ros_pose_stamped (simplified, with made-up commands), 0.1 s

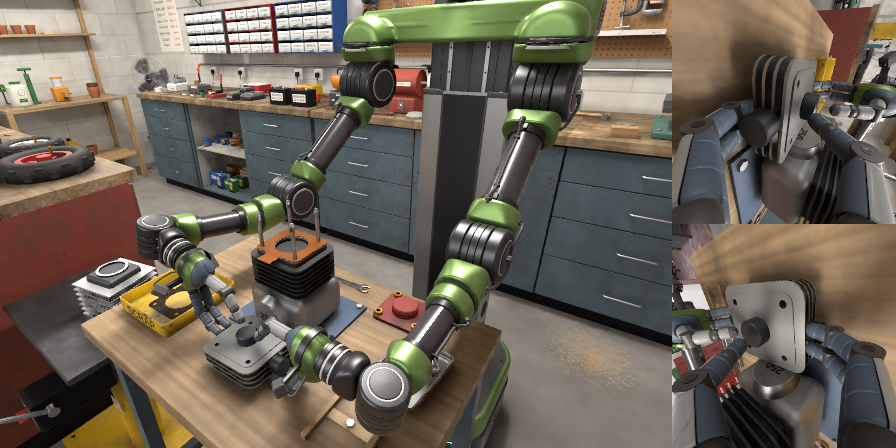R 700 -139 65, 0 64 -77, 0 -77 -64, 65, tips 0 -51 145, 12 32 146, -12 32 146. L 700 -25 49, 0 -87 -49, 0 -49 87, 54, tips 0 36 146, 12 -35 147, -12 -35 146. Base. Camera 1027 394 549, -71 -56 -44, -61 79 -4
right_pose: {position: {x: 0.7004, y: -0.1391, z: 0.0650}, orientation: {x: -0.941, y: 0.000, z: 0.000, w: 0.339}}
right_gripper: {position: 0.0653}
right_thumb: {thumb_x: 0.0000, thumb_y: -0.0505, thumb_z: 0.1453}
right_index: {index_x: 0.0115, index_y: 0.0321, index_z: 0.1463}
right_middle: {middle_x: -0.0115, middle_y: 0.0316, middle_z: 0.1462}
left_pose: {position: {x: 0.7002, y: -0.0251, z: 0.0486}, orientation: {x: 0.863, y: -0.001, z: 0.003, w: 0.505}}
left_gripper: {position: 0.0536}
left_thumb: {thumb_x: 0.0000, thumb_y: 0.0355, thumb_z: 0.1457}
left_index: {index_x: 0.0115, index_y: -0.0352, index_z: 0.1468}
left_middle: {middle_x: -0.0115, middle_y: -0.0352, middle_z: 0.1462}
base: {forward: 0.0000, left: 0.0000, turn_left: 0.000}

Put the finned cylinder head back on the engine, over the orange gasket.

right_pose: {position: {x: 0.7004, y: -0.1455, z: 0.0721}, orientation: {x: -0.936, y: 0.000, z: -0.001, w: 0.352}}
right_gripper: {position: 0.0814}
right_thumb: {thumb_x: 0.0000, thumb_y: -0.0506, thumb_z: 0.1453}
right_index: {index_x: 0.0115, index_y: 0.0491, index_z: 0.1473}
right_middle: {middle_x: -0.0115, middle_y: 0.0486, middle_z: 0.1471}
left_pose: {position: {x: 0.7001, y: -0.0264, z: 0.0503}, orientation: {x: 0.862, y: -0.001, z: 0.003, w: 0.506}}
left_gripper: {position: 0.0389}
left_thumb: {thumb_x: 0.0000, thumb_y: 0.0359, thumb_z: 0.1457}
left_index: {index_x: 0.0115, index_y: -0.0294, index_z: 0.1461}
left_middle: {middle_x: -0.0115, middle_y: -0.0290, middle_z: 0.1454}
base: {forward: 0.0001, left: -0.0003, turn_left: 0.000}
